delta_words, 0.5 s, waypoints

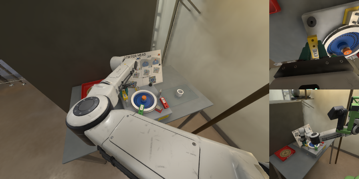R -74 496 396, 6 98 -16, 94 0 34, 27. Base. Camera 1444, 0 75 66, 100 0 0

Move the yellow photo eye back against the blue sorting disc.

R right 44 up 45 away 33 tipaway 4 tipleft 1 close 27 B500500500
